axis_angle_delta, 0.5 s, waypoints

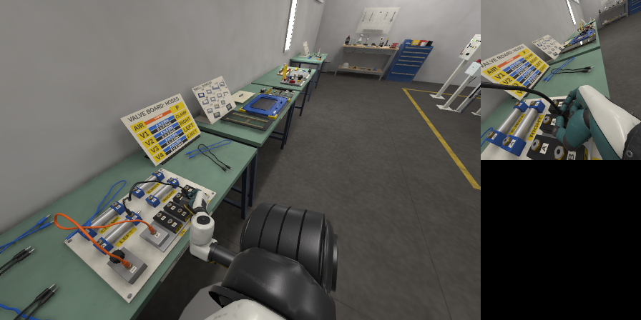R 425 -368 72, 89 -3 -45, -3 -100 1, 1, tips 19 35 105, 19 58 108, 7 45 63, -10 43 55, -22 42 51. Base. Head -64 40. Camera 30 -79 661, 32 -69 -65, -90 -43 1

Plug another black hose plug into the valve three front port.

position: -0.4 0.0 -1.7; rotation: 0.51 0.82 -0.26 0.9; gripper: 0.0; thumb: 0.1 1.9 -1.1; index: 0.5 -2.0 -1.5; middle: 0.0 0.0 -0.1; ring: 0.0 0.0 0.1; little: 0.0 0.0 0.0
base: 0.0 0.0 0.0
